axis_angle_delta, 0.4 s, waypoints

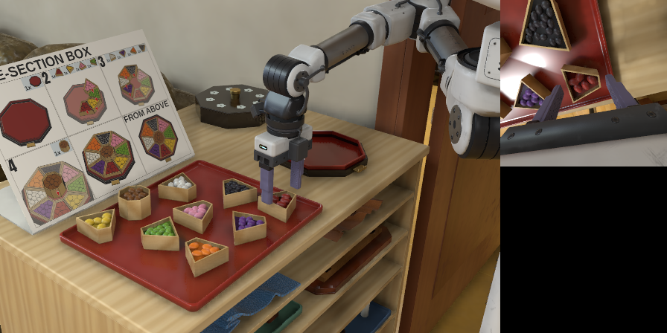R 559 112 52, 0 0 -100, -2 -100 0, 72. Base. Camera -80 922 630, 59 -66 -46, -74 -67 1

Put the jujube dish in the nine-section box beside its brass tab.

position: 0.0 0.0 -1.7; rotation: 0.49 -0.77 0.41 0.1
base: 0.0 0.0 0.0
